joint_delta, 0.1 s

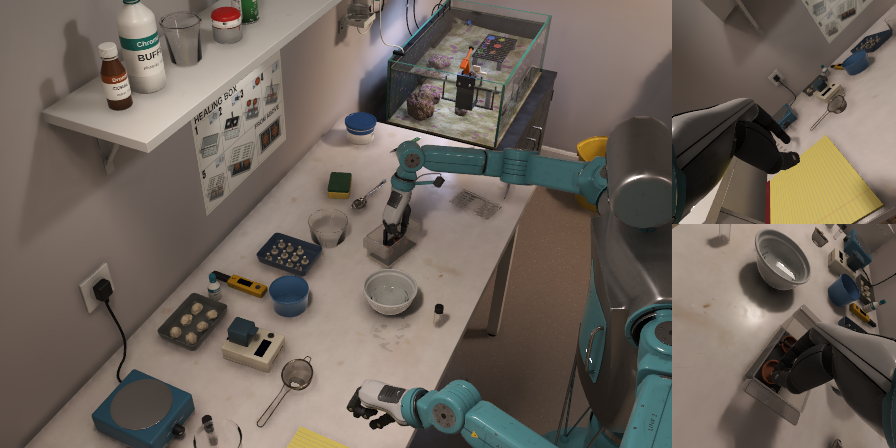R joints 68 48 -44 68 76 -84 -44, 578 -384 49, -18 -23 -96, 56 78 -29, 0, tips 15 38 123, 17 52 124, 7 45 64. L joints 93 74 -79 108 70 -39 22, 600 324 196, 30 -11 -95, -89 33 -32, 9, tips 15 -30 124, 15 -64 125, 7 -44 74. Torso joints 212. Base. Camera 530 1102 1288, 12 -77 -63, -99 -14 -2

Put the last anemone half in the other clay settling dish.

R493498500497497509496500t500503499i500497499m500500500 L500500500500500500500499t500500500i500500500m500500500
